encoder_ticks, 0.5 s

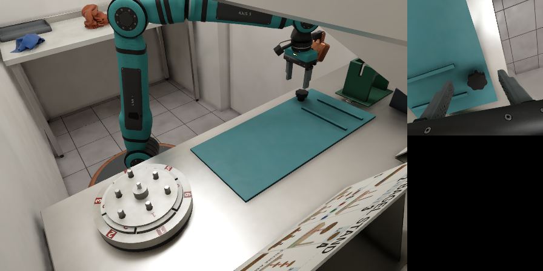R joints -51 4 96 1 78 -29, 464 500 100, 1 3 -100, -98 18 0, 76. Camera 982 -316 583, -64 46 -61, 63 77 -7
1469,2091,3141,2056,2937,1719,76

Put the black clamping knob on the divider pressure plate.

1451,2132,3096,2046,2963,1675,76
